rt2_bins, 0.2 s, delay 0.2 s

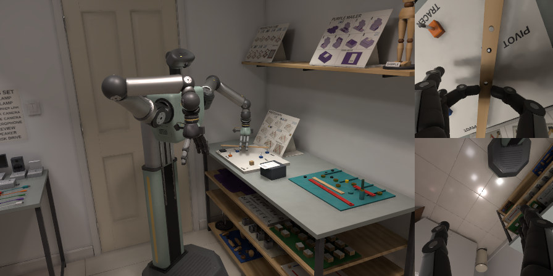R 379 -346 351, 0 -1 -100, 0 100 -1, 126, tips 0 -75 145, 23 74 147, 0 74 147, -23 74 147. L 134 673 67, 0 -7 -100, -25 97 -7, 15, tips 0 20 130, 23 -78 145, 0 -13 131, -23 -78 145. Base. Camera 1145 -1447 800, -51 81 -27, 85 52 -5

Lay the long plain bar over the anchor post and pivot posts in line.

0 128 128 128 128 128 128 0 128 128 128 128 128 128 128 128 128 128 128 128 128 128 126 128 128 128 254 128 128 128 128 128 128 128 128 128 128 128 128 128 128 128
